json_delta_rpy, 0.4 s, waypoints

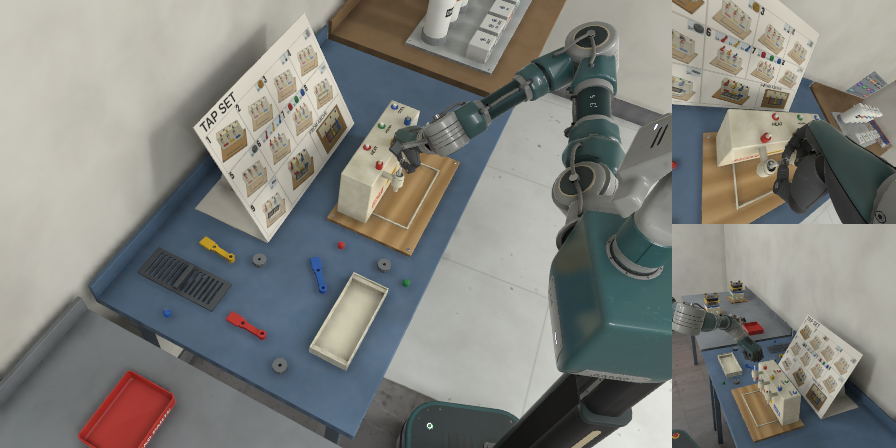R 348 -456 1014, 0 0 -100, 47 -88 0, 2, tips 17 34 106, 19 57 108, 6 44 66, -10 42 59, -22 41 53. Base. Camera 469 510 2042, 1 -60 -80, -99 -11 7

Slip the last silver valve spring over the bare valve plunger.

{"arm": {"position": {"x": -53.5, "y": -142.4, "z": 9.2}, "rotation": {"roll": -0.3, "pitch": 0.1, "yaw": -16.6}, "grip": 0.00, "thumb": {"thumb_x": -0.3, "thumb_y": 0.9, "thumb_z": -0.8}, "index": {"index_x": 0.6, "index_y": -3.8, "index_z": -1.9}, "middle": {"middle_x": 0.0, "middle_y": 0.1, "middle_z": 0.0}, "ring": {"ring_x": -0.1, "ring_y": 0.2, "ring_z": -0.3}, "little": {"little_x": 0.6, "little_y": -0.5, "little_z": 0.5}}}
